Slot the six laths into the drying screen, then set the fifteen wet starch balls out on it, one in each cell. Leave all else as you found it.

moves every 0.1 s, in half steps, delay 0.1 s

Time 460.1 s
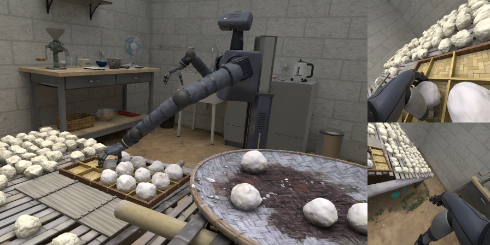C514 R487554741500600500400500496096t515488623i521606624m504606625r487607622l472604602e562551785 L413647589483599497597517515061t516490624i522415625m504412625r487416622l472417609e502553570

L498478497t499531494i499471493m500477496r500473494l499471487
L499452498t499528493i500474492m500476494r500474494l500477488
L500422497t498518494i500486495e495438454
L502404493500498500500t500508496r500492497l500495496e497426447
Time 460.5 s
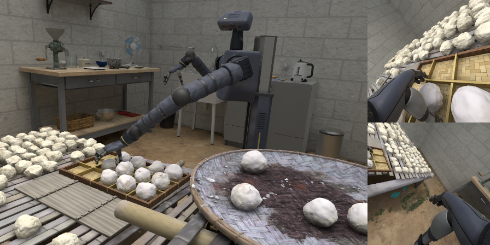C514 R486555741500600500400500496096t515488623i521606624m504606625r487607622l472604602e562551785 L412642589483599497597517515096t515516621i521388620m504390622r487390618l472390598e501549566

L513402470500490500500m500497499e508426438
L526412442502482499500e522434430
L540436411500472497500e537450426
L551460393500466497500e542466430
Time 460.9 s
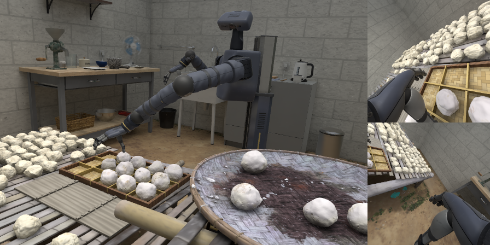C514 R486554741500600500400500496096t515488623i521606624m504606625r487607622l472604602e562551785 L415622583483598496596517522096t515523617i521383618m504383619r487383615l472385595e503534553

L559470387500462497500e549470432
L563468389502462496500e556472435
L570462394502462496500e561472438
L572460397500462497500e566472442
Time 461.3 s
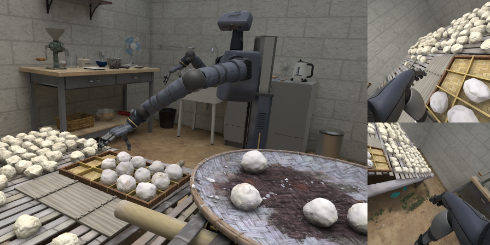C514 R486554741500600500400500496096t515488623i521606624m504606625r487607622l472604602e562551785 L427614559486599493587516547096t515523617i521384618m504383619r487382615l472385594e514527538

L576458402500464497500e571474445
L580456406500464497500e572472450
L585454410502464499500
L588456415502462499500
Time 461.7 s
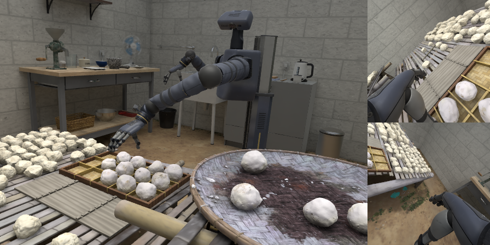C514 R486554741500600500400500496096t515488623i521606624m504606625r487607622l472604602e562551784 L444604538490599490571514569096t515523617i521384618m504383619r487382615l472385594e529521526

L591452418502462496500
L596454421502464496500
L601454428502464499500
L605454433502464499500
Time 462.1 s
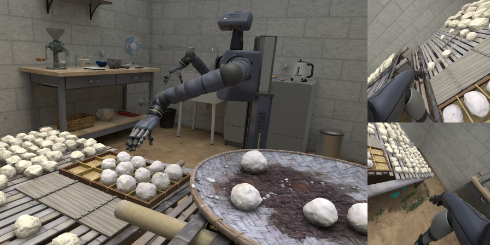C514 R486554741500600500400500496096t515488623i521606624m504606625r487607622l472604602e562551785 L464594520494599490549512586096t515523617i521384618m504383619r487382615l472385594e548518518

L605454437502464499500
L609458442500464497500
L611460448503462498500
L615462453503462498500e600512509
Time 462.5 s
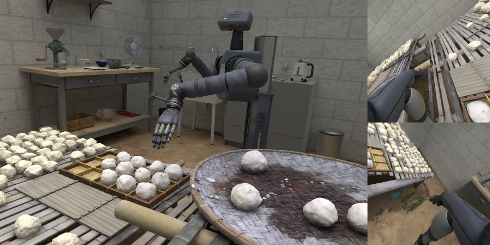C514 R486554741500600500400500496096t515488623i521606624m504606625r487607622l472604602e562551785 L487585506497599490524511597096t515523617i521384618m504383619r487382615l472385594e570518514

L620464459502462499500e599518515
L623470466502462499500e597522521
L625474472502462499500
L627480478502462499500
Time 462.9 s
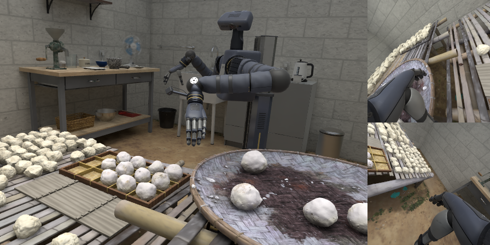C514 R486554741500600500400500496096t515488623i521606624m504606625r487607622l472604602e562551785 L513577497500600491495509600096t515523617i521384618m504383619r487382615l472385594e592522517

L630488486502462499500
L632494495503462500500
L631498503503460500500e587482552
L629502510502460499500e579446550
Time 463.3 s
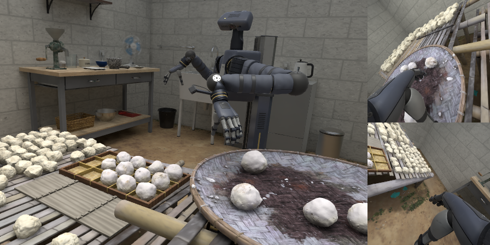C514 R486554741500600500400500496096t515488623i521606624m504606625r487607622l472604602e562551785 L541574494502600493467507594096t515523617i521384618m504383619r487382615l472385594e613524527

Re500500500 L616504517502466499500e567434552
L597510519503472500500e549438548
L563522513503480500500e530462530
L529530505500490500500
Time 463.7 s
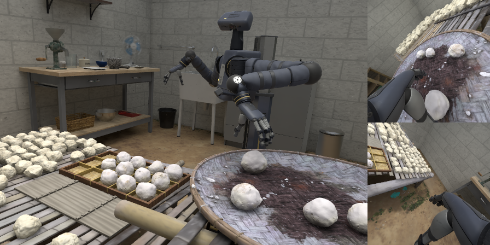C514 R487554741500600500400500496096t515488623i521606624m504606625r487607622l472604602e562551785 L567575497503600495444505583096t515523617i521384618m504383619r487382615l472385594e628512538

L508522501
hold
hold
hold
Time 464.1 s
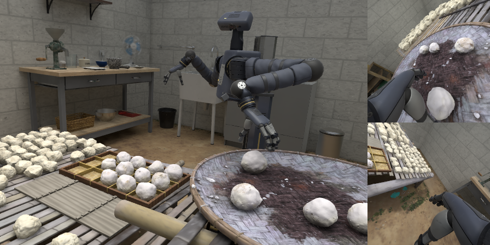C514 R486554741500600500400500496096t515488623i521606624m504606625r487607622l472604602e562551785 L570579498503600495440505580096t515523617i521384618m504383619r487382615l472385594e630511540

L497530500t500492505i500509506m500508506r500507505l500508506
L496562501t500488507i500512507m500512507r500510507l500511508
L497578500i500515506m500513505r500511506l500511507
L499578498t500490504i500515503m500514502r500512503l500509506
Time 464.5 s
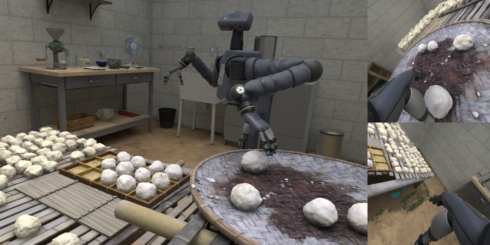C514 R487554741500600500400500496096t515488623i521606624m504606625r487607622l472604602e562551785 L570586498503600496441505580096t515518621i521389622m504389623r487388619l472392599e628512538

L500562500t500488502i500510501m500512500r500513501l500507504
L500542500i500512500m500513500r500512500e486518488
L498520501t500488500i500511500m500512500r500512500l501504502
L501510502t500499501i500506500m500512500r500512500l501506503
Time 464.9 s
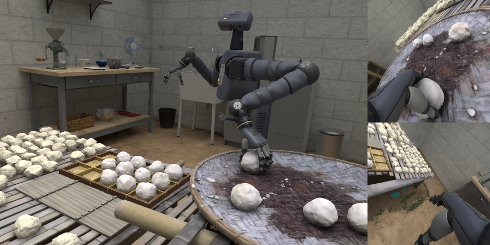C514 R486554741500600500400500496096t515488623i521606624m504606625r487607622l472604602e562551785 L570599498503600495441505580090t515509623i521404625m504402625r487402622l472401605e624515534

L503510500502500499500t499495502i500502501m500501501r501507500l501507503
Lt499491501i500505501m500502500r501502500l500507503
Lt499484502i500507500m500502500r501502500l500505502
L500502503
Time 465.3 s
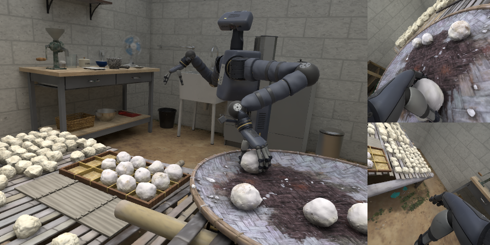C514 R486554741500600500400500496096t515488623i521606624m504606625r487607622l472604602e562551785 L570600498503600496441505580084t516508624i521409626m504407626r487407621l473409608e623515533

Lr500503501
L500496500t499489501m500504500l500501500
L500484500l500502500
L501460502i500506501r500502500
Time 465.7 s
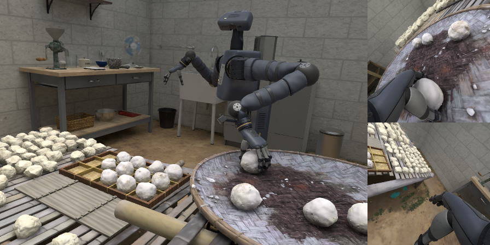C514 R487554741500600500400500496096t515488623i521606624m504606625r487607622l472604602e562551785 L570600498503600496441505580077t516501625i521411625m504408625r487407622l472412609e623515533

L500426500t499489501r500501500
L501406502m500504500
L500400503e524484525
L500418500
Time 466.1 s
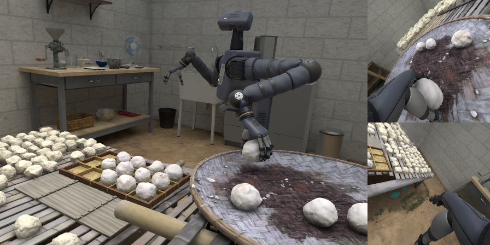C514 R486554741500600500400500496096t515488623i521606624m504606625r487607622l472604602e562551785 L570587498503600496441505580076t516501625i521412626m504408625r487407622l472412609e627511537

L500456500
hold
hold
L472498493500508500500
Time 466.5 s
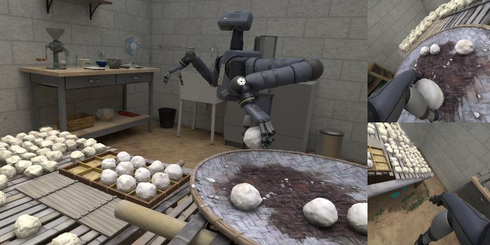C514 R486554741500600500400500496096t515488623i521606624m504606625r487607622l472604602e562551785 L570576498503600496441505580076t516501625i521412626m504408625r487407622l472412609e630510540

L440496488500518500500
L411498485499526498500
L391500485499534498500e426512443
L376500489497538500500e419518444
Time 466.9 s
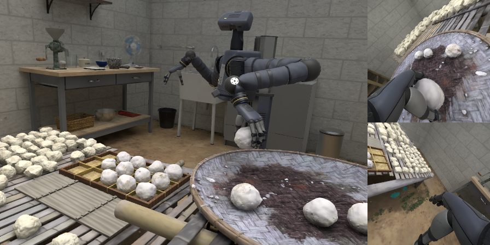C514 R487554741500600500400500496096t515488623i521606624m504606625r487607622l472604602e562551785 L559576496503600495450506587076t516501625i521412626m504408625r487407622l472412609e622510533

L368498495497540500500
L367498504497540500500
L368496508497540500500
L370498514497540500500
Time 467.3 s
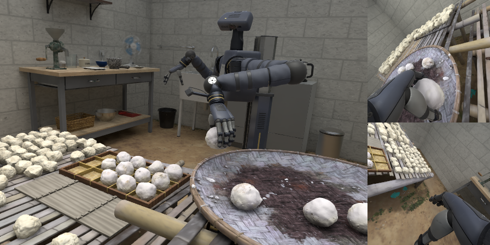C514 R486554741500600500400500496096t515488623i521606624m504606625r487607622l472604602e562551785 L531576495502600493478507597076t516501625i521412626m504408625r487407622l472412609e603513521

L371500518497540502500
L371502526497542502500
L372502530498542501500
L374504536498540501500
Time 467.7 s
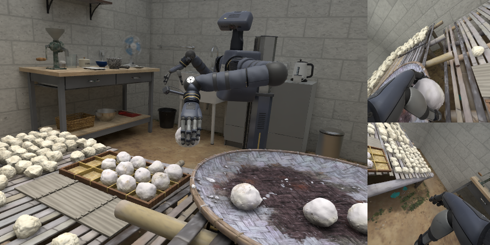C514 R486554741500600500400500496096t515488623i521606624m504606625r487607622l472604602e562551785 L502577498499600491508509599076t516501625i521412626m504408625r487407622l472412609e583515515

L375504540497540502500
L377506546497540502500
L378506551497540502500e409510506
L381506556497540502500e413508514
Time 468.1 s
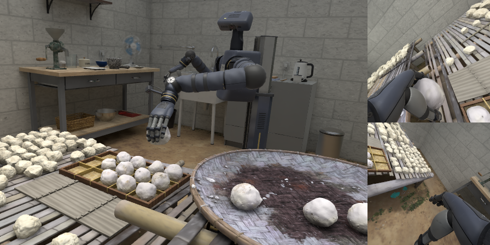C514 R486554741500600500400500496096t515488623i521606624m504606625r487607622l472604602e562551785 L475579507496599490537511592076t516501625i521412626m504408625r487407622l472412609e564519515

L382504560497540502500e413504518
L389508565498540501500
L388506568498540504500
L392508573498540504500
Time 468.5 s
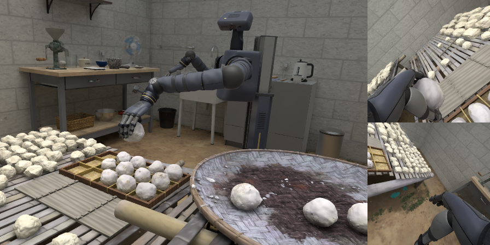C514 R486554741500600500400500496096t515488623i521606624m504606625r487607622l472604602e562551785 L449581520493599490563513577076t516501625i521412626m504408625r487407622l472412609e544521519

L396506577498540504500
L400504584500540503500
L404504589500540503500e424510548
L406504592498540504500e427508553
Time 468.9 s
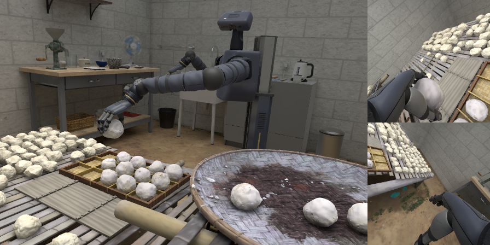C514 R486554741500600500400500496096t515488623i521606624m504606625r487607622l472604602e562551785 L426583537488599492583514554076t516501625i521412626m504408625r487407622l472412609e527524527

L410504594498540504500e431508558
L421502588500536503500e437508559
L434500578500530503500e449508554
L452498559500524503500e460504543
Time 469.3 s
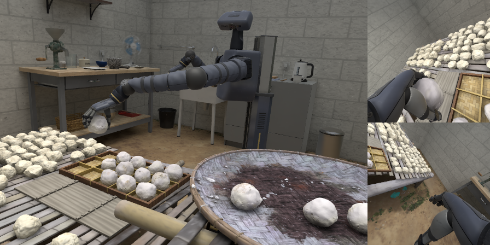C514 R486555741500600500400500496096t515488623i521606624m504606625r487607622l472604602e562551785 L406585557485599495595516528076t516501625i521412626m504408625r487407622l472413609e512526540

L470498540500516503500
L486496518
L496496505501502502500
hold
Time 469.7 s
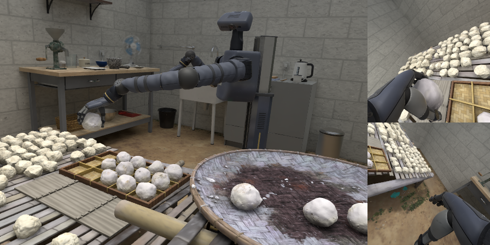C514 R486555741500600500400500496096t515488623i521606624m504606625r487607622l472604602e562551785 L398586566483598497597517515076t516501625i521412626m504408625r487407622l472413609e506527547

hold
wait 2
L503494500
hold
hold
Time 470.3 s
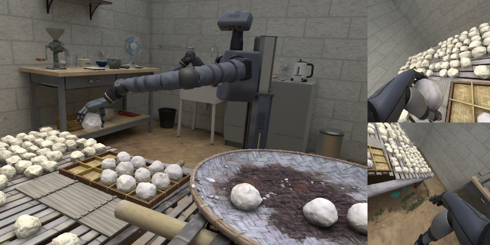C514 R486555741500600500400500496096t515488623i521606624m504606625r487607622l472604602e562551785 L398586566483598497597517515076t516501625i521412626m504408625r487407622l472413609e506527547

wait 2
R501506502 L500502500
R501520502e504514502 L500516500e500516500
R500534500e502528503 L501530502e500534500
R500544500e500542500 L501542502e500544500
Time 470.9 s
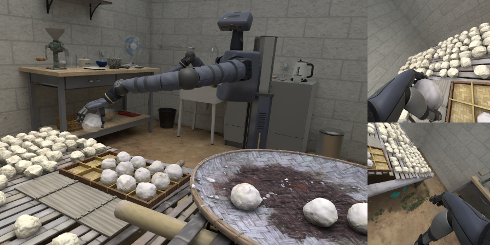C514 R486557741500600500400500496096t515488623i521606624m504606625r487607622l472604602e563553785 L398587566483598497597518515076t516501625i521412626m504408625r487407622l472413609e506528547

R500552500e505552496 L500550500e500546500
R503552500e505552496 L503550500e500546500
R503544500e502544499 L503540500e500542500
R501538502e500540500 L501534502e500540500
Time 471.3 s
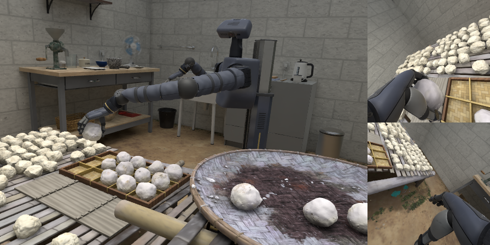C514 R486567741500600500400500496096t515488623i521606624m504606625r487607622l472604602e563563784 L398598566483598497597517515076t516501625i521412626m504408625r487407622l472413609e506538547

R500538500e500540500 L500536500e500540500
R500536500e498538501 L500534500e500536500
R502540499e500538500 L500536500e500538500
R503538500e500538500 L501534502e500538500
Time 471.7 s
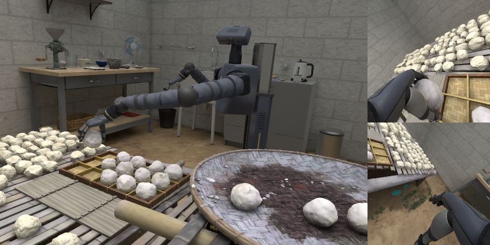C514 R486576741500600500400500496096t515488623i521606624m504606625r487607622l472604602e563571784 L398607566483598497597517515076t516501625i521412626m504408625r487407622l472413609e506547547

R501538502e498538501 L503534500e500538500
R500538500e498540501 L500534500e502538499
R500538500e498538501 L500534500e500538500
R501530502e495532504 L501526502e500534497
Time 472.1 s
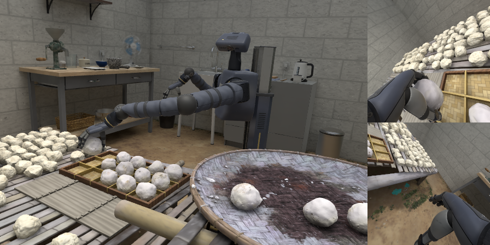C514 R486585741500600500400500496096t515488623i521606624m504606625r487607622l472604602e563580784 L398615566483598497597517515076t516501625i521412626m504408625r487407622l472413609e506556547

R501516502e495520504 L503512500e500522497
hold
hold
hold
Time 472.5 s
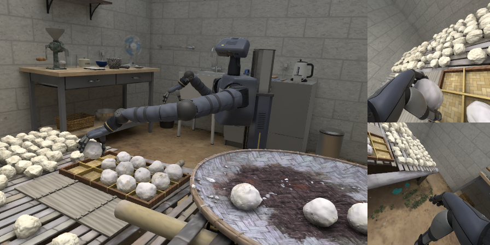C514 R486589741500600500400500496096t515488623i521606624m504606625r487607622l472604602e562584785 L398619566483598497597518515076t516501625i521412626m504408625r487407622l472413609e506561546

hold
hold
L501518502
L501544502
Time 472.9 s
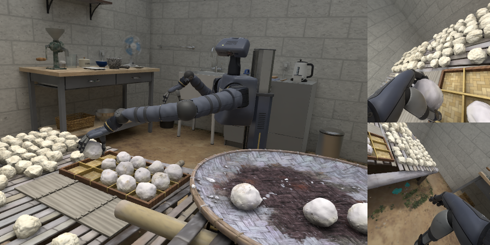C514 R486589741500600500400500496096t515488623i521606624m504606625r487607622l472604602e563585785 L399620566483598497597517515076t516501625i521412626m504408625r487407622l472413609e506561546

L501570502
L500582500
L500578500
L500564500
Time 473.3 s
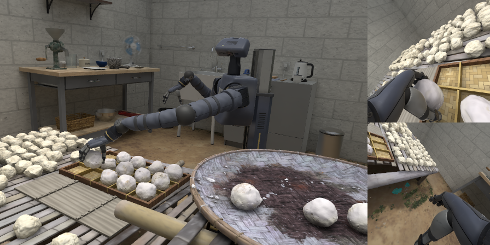C514 R486589741500600500400500496096t515488623i521606624m504606625r487607622l472604602e563585785 L399633566483599497597517515076t516501625i521412626m504408625r487407622l472413609e505568550

L501546502e493520518
L501534502e494512515
L500516500
hold
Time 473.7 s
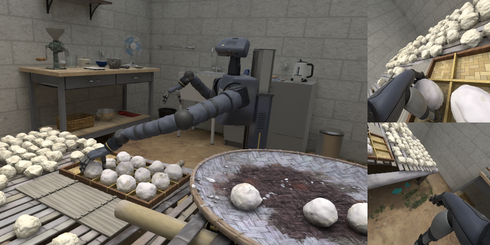C514 R486589741500600500400500496096t515488623i521606624m504606625r487607622l472604602e563585785 L399645566483598497597517515076t516501625i521412626m504408625r487407622l472413609e504573554

R502500499
hold
L502500499
L500498500t499496500i499499500m500498500r500496500l500495498
L499492498t499508498i500486498m500488499r500488499l501489496
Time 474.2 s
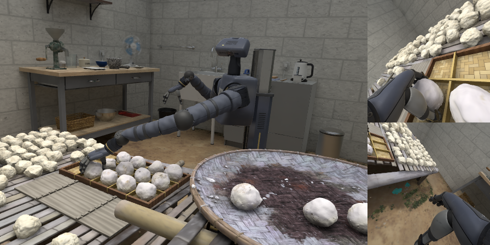C514 R486589741500600500400500496096t515488623i521606624m504606625r487607622l472604602e563585785 L399646566483598497597517515076t516501625i521412626m504408625r487407622l472412609e504574554

L499472498t499516496i500479496m500482497r501485497l501483493
L500448500t500517495i500480495m500483497r501486497
L501424502t500511496i500489497m500489497r500492498l500492495
L504406495t500503498i500497499m500497499l499495497
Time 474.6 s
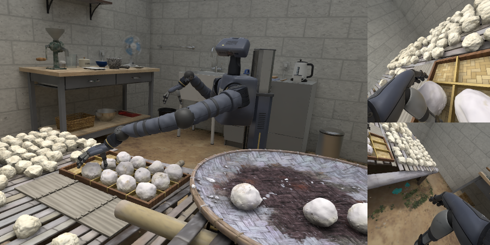C514 R486589741500600500400500496096t515488623i521606624m504606625r487607622l472604602e563585785 L398638566483598497597518515096t515516621i521390622m504390623r488390619l473396602e504571552

L523404480500494497500l499495497e525446453
L545412460500488497500e544448439
L570436437500482497500l500499499e561462428
L589458422500480497500e577472423
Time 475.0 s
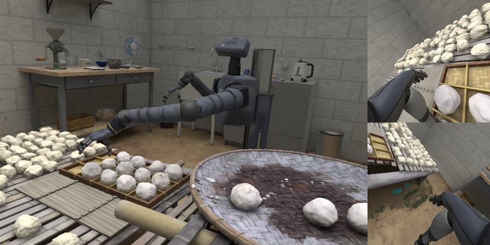C514 R486589741500600500400500496096t515488623i521606624m504606625r487607622l472604602e563585785 L405618560483599496596517521096t515517620i521389621m504388622r487388619l472391599e510561542

L597470416502478496500e584478428
L596466419503476498500
L595460420500476497500
L595458417500478497500
